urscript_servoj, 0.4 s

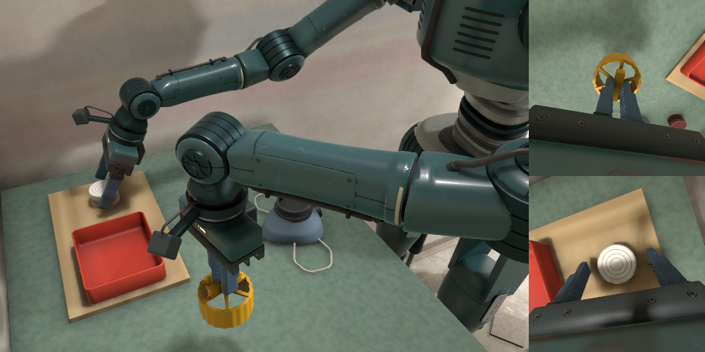R joints 50 11 -29 46 22 -61 14, 691 -226 47, 49 0 -87, 0 -100 0, 86. L joints 82 32 -88 77 -96 86 65, 546 179 161, -1 1 -100, 34 -94 -1, 11. Torso joints 507. Base. Camera 634 582 649, -26 -75 -61, -94 33 0
servoj([0.8679, 0.1985, -0.5148, 0.8069, 0.3906, -1.0694, 0.2450]) # right
rq_move(56) # right
servoj([1.4268, 0.5518, -1.5417, 1.3361, -1.6803, 1.5076, 1.1362]) # left
rq_move(230) # left
set_torso([0.507])
set_base([0.000, 0.000, 0.0000])

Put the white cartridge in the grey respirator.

servoj([0.8654, 0.1974, -0.5145, 0.8013, 0.3900, -1.0611, 0.2436]) # right
rq_move(161) # right
rq_move(255) # left
